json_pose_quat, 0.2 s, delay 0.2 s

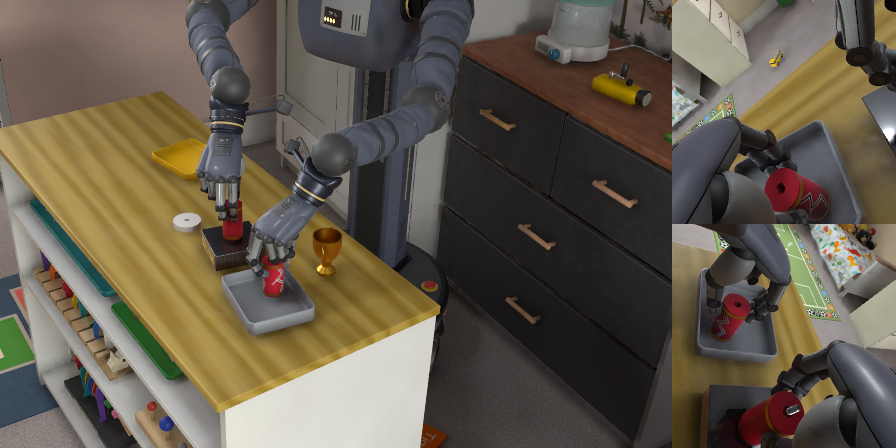R 700 113 99, -1 3 -100, 91 42 1, 29, tips 15 26 124, 24 69 125, 6 69 125, -10 42 56, -22 41 51. L 760 248 62, 0 0 -100, -91 42 0, 29, tips 15 -25 124, 24 -70 125, 6 -70 125, -10 -43 56, -22 -42 50. Camera 1821 978 960, -73 -42 -53, -52 85 4
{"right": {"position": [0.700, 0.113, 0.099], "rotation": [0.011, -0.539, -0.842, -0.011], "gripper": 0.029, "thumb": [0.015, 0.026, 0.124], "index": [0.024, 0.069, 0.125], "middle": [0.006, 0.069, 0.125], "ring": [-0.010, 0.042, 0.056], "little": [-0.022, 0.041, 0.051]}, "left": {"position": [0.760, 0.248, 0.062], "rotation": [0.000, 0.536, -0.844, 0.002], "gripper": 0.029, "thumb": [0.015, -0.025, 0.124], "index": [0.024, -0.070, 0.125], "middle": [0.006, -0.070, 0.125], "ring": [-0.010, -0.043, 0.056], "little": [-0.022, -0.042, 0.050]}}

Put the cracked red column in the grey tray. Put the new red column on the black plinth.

{"right": {"position": [0.700, 0.113, 0.092], "rotation": [0.010, -0.539, -0.842, -0.011], "gripper": 0.032, "thumb": [0.015, 0.023, 0.124], "index": [0.024, 0.072, 0.125], "middle": [0.006, 0.071, 0.125], "ring": [-0.011, 0.042, 0.056], "little": [-0.021, 0.040, 0.052]}, "left": {"position": [0.761, 0.248, 0.062], "gripper": 0.039, "thumb": [0.015, -0.020, 0.124], "index": [0.024, -0.075, 0.125], "middle": [0.006, -0.075, 0.125]}}
